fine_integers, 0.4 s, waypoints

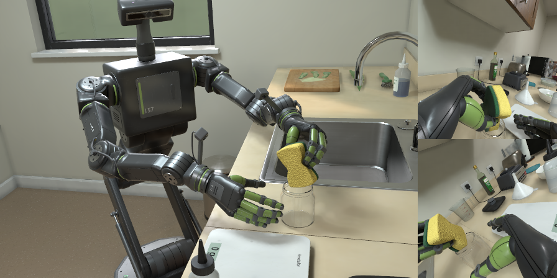R 769 -42 78, 31 89 -34, 94 -33 1, 96, tips 15 -12 123, 21 106 124, 4 106 125, -13 107 122, -28 104 102. L 787 38 145, 53 -63 -57, -85 -33 -41, 33, tips 15 -17 126, 25 -66 127, 6 -64 126, -10 -41 63, -21 -39 57. Camera 1451 -561 572, -81 45 -38, 51 86 -7
76918,-4209,7815,-17395,-12435,-12310,9600,1494,-1204,12306,2111,10566,12424,395,10633,12532,-1254,10669,12162,-2814,10436,10223,78660,3823,14514,20243,-17097,13677,3267,1460,-1739,12557,2463,-6575,12655,628,-6437,12649,-961,-4051,6296,-2140,-3922,5666

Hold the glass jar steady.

77889,-1372,6790,-17393,-12425,-12312,9600,1492,-1201,12307,2112,10562,12425,393,10631,12533,-1256,10666,12164,-2815,10434,10224,78650,3813,14535,20243,-17101,13671,1636,1570,-3214,12330,2329,-5976,12503,651,-5788,12448,-968,-4100,6163,-2141,-4022,5521
